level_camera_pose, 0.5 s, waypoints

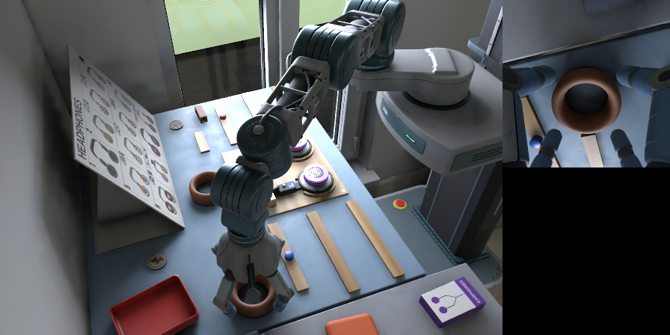R -38 735 439, 0 100 1, -77 0 64, 100, tips 0 -60 157, 60 0 157, 0 60 157, -60 0 158. Camera 768, -4 70 71, 100 5 0
R491684360500600501423500564100t500500500i500500500m500500500r500500500

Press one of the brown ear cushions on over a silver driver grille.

R491688360500600500423500564101t500501500
